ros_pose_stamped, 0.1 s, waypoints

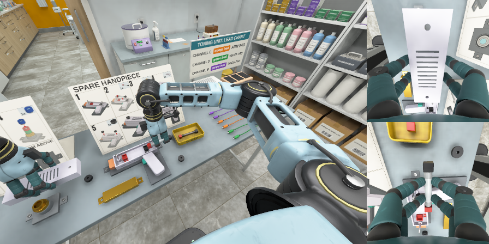R 459 -117 89, -1 0 -100, -100 3 1, 7, tips 18 -11 130, 19 13 130, -19 12 130, -19 -11 130. L 472 245 122, 0 0 -100, 100 0 0, 52, tips 18 33 131, 19 -35 131, -19 -35 131, -19 33 131. Base. Camera 125 -39 535, 61 -34 -72, -49 -87 0
right_pose: {position: {x: 0.4587, y: -0.1173, z: 0.0890}, orientation: {x: 0.696, y: -0.718, z: -0.003, w: 0.005}}
right_gripper: {position: 0.0073}
right_thumb: {thumb_x: 0.0185, thumb_y: -0.0108, thumb_z: 0.1302}
right_index: {index_x: 0.0186, index_y: 0.0127, index_z: 0.1304}
right_middle: {middle_x: -0.0186, middle_y: 0.0124, middle_z: 0.1303}
right_ring: {ring_x: -0.0186, ring_y: -0.0110, ring_z: 0.1304}
left_pose: {position: {x: 0.4724, y: 0.2448, z: 0.1217}, orientation: {x: 0.706, y: 0.708, z: 0.000, w: 0.000}}
left_gripper: {position: 0.0524}
left_thumb: {thumb_x: 0.0177, thumb_y: 0.0333, thumb_z: 0.1306}
left_index: {index_x: 0.0186, index_y: -0.0353, index_z: 0.1310}
left_middle: {middle_x: -0.0186, middle_y: -0.0352, middle_z: 0.1309}
left_ring: {ring_x: -0.0186, ring_y: 0.0333, ring_z: 0.1307}
base: {forward: 0.0000, left: 0.0000, turn_left: 0.000}

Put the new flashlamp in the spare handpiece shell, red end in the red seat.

right_pose: {position: {x: 0.4890, y: -0.0291, z: 0.0946}, orientation: {x: 0.705, y: -0.709, z: 0.000, w: 0.001}}
right_gripper: {position: 0.0000}
right_thumb: {thumb_x: 0.0185, thumb_y: -0.0019, thumb_z: 0.1264}
right_index: {index_x: 0.0186, index_y: -0.0028, index_z: 0.1234}
right_middle: {middle_x: -0.0186, middle_y: -0.0021, middle_z: 0.1237}
right_ring: {ring_x: -0.0186, ring_y: 0.0036, ring_z: 0.1235}
left_pose: {position: {x: 0.4724, y: 0.2454, z: 0.1218}, orientation: {x: 0.705, y: 0.710, z: -0.001, w: -0.001}}
left_gripper: {position: 0.0382}
left_thumb: {thumb_x: 0.0176, thumb_y: 0.0212, thumb_z: 0.1286}
left_index: {index_x: 0.0206, index_y: -0.0144, index_z: 0.1270}
left_middle: {middle_x: -0.0166, middle_y: -0.0142, middle_z: 0.1269}
left_ring: {ring_x: -0.0166, ring_y: 0.0133, ring_z: 0.1266}
base: {forward: 0.0001, left: -0.0001, turn_left: 0.000}
